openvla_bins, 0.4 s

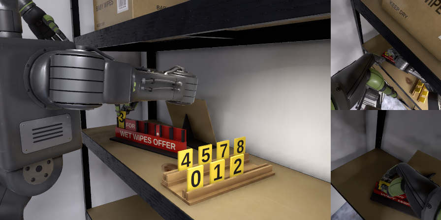R -179 12 1083, -28 85 44, 66 -17 73, 5, tips 15 36 124, 24 55 126, 6 55 126, -10 43 56, -22 42 51. L -324 -223 862, 71 67 -21, -4 -26 -96, 96, tips 15 12 123, 21 -106 124, 4 -106 125, -13 -107 122, -28 -104 102. Base. Camera 318, -1 -98 -18

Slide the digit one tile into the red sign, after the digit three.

135 106 113 130 117 134 85 128 120 128 127 138 128 128 138 128 128 127 132 128 127 133 128 128 128 128 128 128 255 128 128 128 128 128 128 128 128 128 128 128 128 128 128 128 128 128 128
